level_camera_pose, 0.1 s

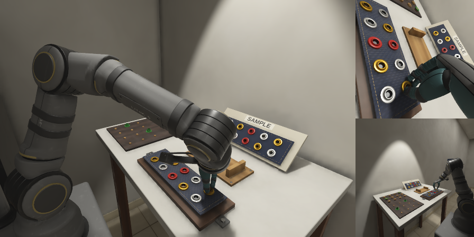R 71 323 370, 1 100 0, 33 0 95, 12, tips 13 29 104, 18 55 108, 4 53 108. Base. Camera 359, 0 38 93, 100 0 0
R518581342501600500533500595012t500500500i500500500m500500500 B500500500

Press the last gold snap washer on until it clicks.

R518580342500600500533500595015t500498500i500499498m498502499
